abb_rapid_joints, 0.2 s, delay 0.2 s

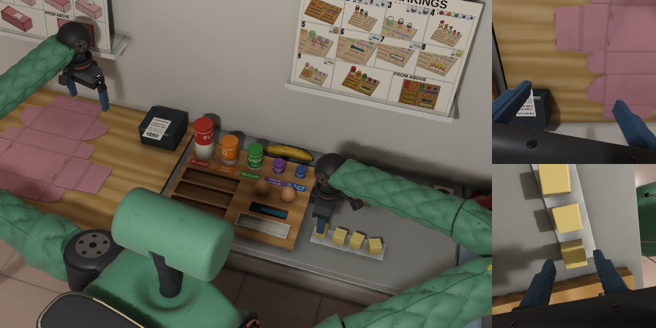R joints 115 43 -110 129 103 -77 -19, 574 -108 62, 0 0 -100, -98 -18 0, 51. L joints 83 95 -53 118 105 -115 27, 480 617 243, 0 0 -100, 0 100 0, 110. Torso joints 461. Camera -393 -442 1359, 58 35 -73, 52 -85 1
T_ROB_R: MoveAbsJ [115.4,43.1,-110.4,128.8,102.7,-76.7,-19.3], vmax, fine, tool0;
T_ROB_R: g_MoveTo 51.1;
T_ROB_L: MoveAbsJ [82.5,94.7,-53.2,118.0,105.0,-115.2,26.8], vmax, fine, tool0;
T_ROB_L: g_MoveTo 110.0;
Set_torso [460.7];

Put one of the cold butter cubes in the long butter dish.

T_ROB_R: MoveAbsJ [113.8,42.8,-111.1,129.1,100.5,-75.7,-18.4], vmax, fine, tool0;
